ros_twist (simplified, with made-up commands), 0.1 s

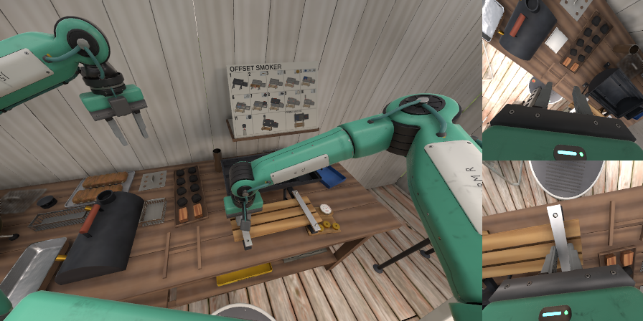R 417 33 158, -1 0 -100, -33 95 0, 21. L 478 338 437, 0 0 -100, 76 -65 -1, 42. Base. Head 6 41. Camera 139 11 676, 75 8 -66, 10 -99 0

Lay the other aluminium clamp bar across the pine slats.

right_twist: {linear: {x: 0.000, y: 0.001, z: -0.016}, angular: {x: 0.00, y: 0.00, z: 0.00}}
right_gripper: {position: 0.000}
left_twist: {linear: {x: 0.000, y: 0.000, z: 0.000}, angular: {x: 0.00, y: 0.00, z: 0.00}}
left_gripper: {position: 0.042}
cmd_vel: {linear: {x: 0.000, y: 0.000}, angular: {z: 0.00}}
head: {pan: 0.00, tilt: 0.00}
